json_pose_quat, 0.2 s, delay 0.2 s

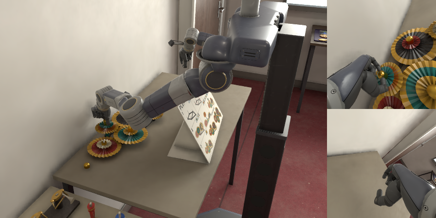R 437 -479 1001, -1 1 -100, 53 -85 -1, 22, tips 17 21 106, 17 73 107, 7 43 74, -10 40 66, -21 39 60. L 634 50 880, -1 0 -100, -76 65 1, 11, tips 18 -28 107, 17 -64 108, 6 -43 64, -10 -41 58, -21 -41 52. Base. Camera -148 1166 1735, 34 -79 -50, -92 -40 0
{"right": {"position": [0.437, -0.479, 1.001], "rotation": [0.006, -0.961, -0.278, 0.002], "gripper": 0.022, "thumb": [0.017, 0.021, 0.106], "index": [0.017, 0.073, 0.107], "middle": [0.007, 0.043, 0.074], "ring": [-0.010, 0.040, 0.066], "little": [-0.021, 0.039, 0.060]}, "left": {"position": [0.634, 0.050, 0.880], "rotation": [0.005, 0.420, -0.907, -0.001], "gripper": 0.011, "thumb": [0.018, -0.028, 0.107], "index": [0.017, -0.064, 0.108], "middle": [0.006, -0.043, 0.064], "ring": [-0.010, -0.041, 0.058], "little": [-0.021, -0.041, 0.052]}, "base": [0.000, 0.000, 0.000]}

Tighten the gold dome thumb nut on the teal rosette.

{"right": {"position": [0.438, -0.479, 1.001], "rotation": [0.005, -0.961, -0.278, 0.003], "middle": [0.007, 0.044, 0.073]}, "left": {"position": [0.636, 0.048, 0.879], "rotation": [0.001, 0.195, -0.981, 0.000], "gripper": 0.000, "thumb": [0.018, -0.034, 0.104], "index": [0.020, -0.056, 0.105], "middle": [0.006, -0.044, 0.062], "ring": [-0.010, -0.042, 0.056], "little": [-0.022, -0.042, 0.051]}}
